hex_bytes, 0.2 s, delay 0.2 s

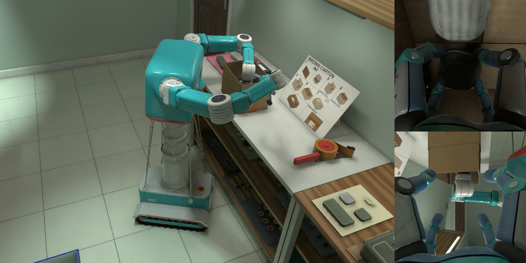R 327 831 1432, -8 58 81, -75 -57 34, 85, tips 0 -49 123, 49 0 123, 0 49 123, -49 0 123. L 293 1088 1660, 0 100 0, 45 0 89, 55, tips 0 32 122, 35 0 122, 0 -36 123, -33 0 122. Base. Camera 1112, 1 61 79, 100 -2 0

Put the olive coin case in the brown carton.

80080080080080080050B8008008008008008008008008008008008007FF801805800800800AFB8008008008008008007F3800800800800800800800800
